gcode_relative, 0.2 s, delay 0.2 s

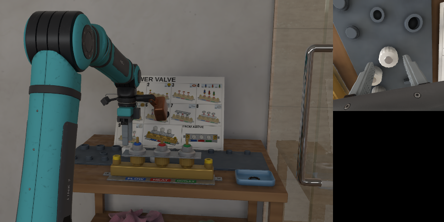R 737 -193 66, 0 1 -100, 97 -23 0, 55. Camera -603 -155 421, 97 -13 -19, -13 -99 1

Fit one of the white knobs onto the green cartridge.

G91 G1 X0.3 Y-0.1 Z-12.8 A0.0 B0.0 C0.0 S55.1
